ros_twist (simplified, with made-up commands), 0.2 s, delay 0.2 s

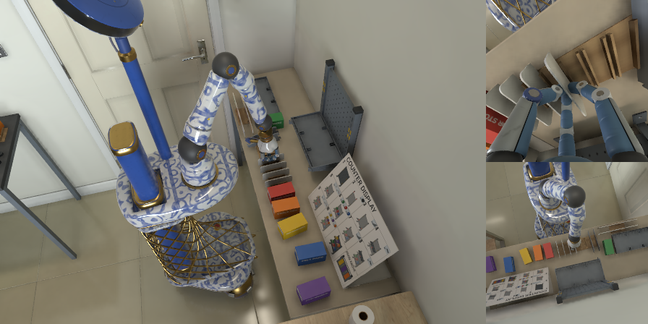R 396 62 849, 9 -1 -100, 89 45 8, 0, tips 0 -7 145, 9 5 146, -5 2 145. Base. Camera 56 -964 2217, 12 60 -79, 95 -29 -8

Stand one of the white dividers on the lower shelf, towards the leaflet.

twist: {linear: {x: 0.024, y: -0.056, z: 0.168}, angular: {x: 0.02, y: 0.04, z: 0.00}}
gripper: {position: 0.018}
thumb: {thumb_x: 0.000, thumb_y: 0.000, thumb_z: 0.000}
index: {index_x: 0.000, index_y: 0.000, index_z: 0.000}
middle: {middle_x: 0.000, middle_y: 0.000, middle_z: 0.000}
cmd_vel: {linear: {x: 0.000, y: 0.000}, angular: {z: 0.00}}
